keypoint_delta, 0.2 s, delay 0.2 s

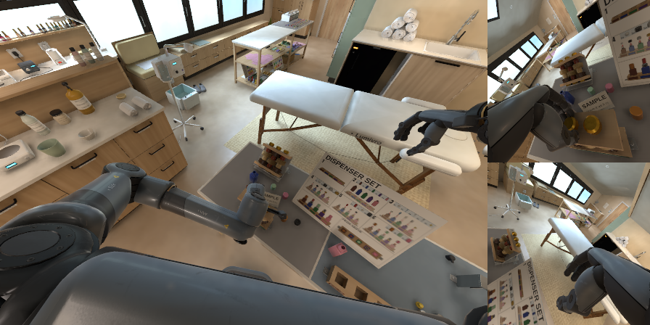R 464 333 323, 0 100 1, 8 0 100, 40, tips 16 19 124, 26 75 124, 6 75 125, -13 40 67. L 57 625 277, 1 100 1, -12 1 -99, 25, tips 17 -26 123, 25 -67 124, 6 -67 125, -13 -40 67. Base. Camera 1650, 0 79 61, 100 0 0

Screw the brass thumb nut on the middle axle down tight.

R500500500500500495500500504t500500500i500501500m500499499r500500500 L500500500498500519504501482t501491498i500502499m500504498r500500496
